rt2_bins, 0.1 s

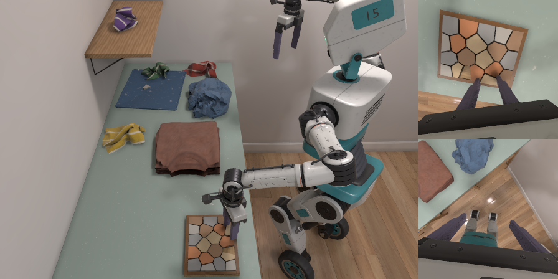R 369 -28 373, 0 0 -100, 0 -100 0, 128. L 82 643 36, 0 -1 -100, 90 -43 0, 49. Base. Camera -325 1177 1060, 51 -54 -67, -72 -69 0

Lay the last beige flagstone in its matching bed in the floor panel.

0 128 128 128 128 128 128 0 128 128 127 128 128 128 177 128 128 128
